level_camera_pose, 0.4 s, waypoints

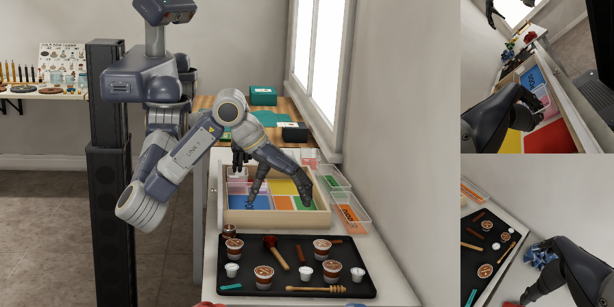R 117 462 1041, 0 100 0, 100 0 2, 96, tips 15 -12 123, 21 106 124, 4 106 125, -13 107 122, -28 104 102. L 41 673 1769, -1 100 -9, -8 9 99, 0, tips 15 -40 124, 25 -51 125, 7 -52 125, -10 -43 56, -22 -42 51. Base. Camera 1531, 1 33 94, 100 -2 0
R529616510500600500600500502096t500500500i500500500m500500500r500500500l500500500 L510668692499600491492509599000t500500500i500500500m500500500r500500500l500500500 B500500500

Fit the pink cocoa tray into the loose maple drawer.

L509674690500600492492508599000t507463478i493520489m497520487r500501500
